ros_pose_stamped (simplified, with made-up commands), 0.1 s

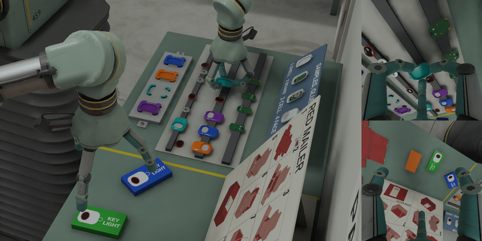R 464 -411 220, 0 0 -100, 0 100 0, 142, tips 0 -82 147, 71 41 147, -71 41 147. L 520 154 21, 0 0 -100, 100 7 0, 35, tips 0 26 132, 23 -12 133, -23 -12 133. Camera 821 -1009 946, -26 70 -66, 93 36 2
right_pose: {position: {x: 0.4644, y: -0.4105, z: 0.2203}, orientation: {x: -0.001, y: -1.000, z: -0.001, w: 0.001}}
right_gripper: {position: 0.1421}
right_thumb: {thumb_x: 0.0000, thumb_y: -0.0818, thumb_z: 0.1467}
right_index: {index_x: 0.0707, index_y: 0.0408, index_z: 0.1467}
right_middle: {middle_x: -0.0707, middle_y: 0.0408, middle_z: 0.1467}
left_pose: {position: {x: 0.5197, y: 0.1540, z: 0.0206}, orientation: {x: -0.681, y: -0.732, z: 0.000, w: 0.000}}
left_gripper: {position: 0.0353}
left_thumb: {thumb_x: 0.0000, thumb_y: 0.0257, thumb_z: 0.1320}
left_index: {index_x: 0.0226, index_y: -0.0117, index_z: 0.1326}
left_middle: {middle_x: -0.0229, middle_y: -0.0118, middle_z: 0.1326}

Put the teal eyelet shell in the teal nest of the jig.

right_pose: {position: {x: 0.4643, y: -0.4104, z: 0.2204}, orientation: {x: -0.001, y: -1.000, z: 0.000, w: 0.001}}
left_pose: {position: {x: 0.5168, y: 0.1529, z: 0.0234}, orientation: {x: -0.700, y: -0.714, z: 0.000, w: 0.001}}
left_gripper: {position: 0.0205}
left_thumb: {thumb_x: 0.0000, thumb_y: 0.0242, thumb_z: 0.1311}
left_index: {index_x: 0.0173, index_y: -0.0100, index_z: 0.1303}
left_middle: {middle_x: -0.0174, middle_y: -0.0097, middle_z: 0.1302}
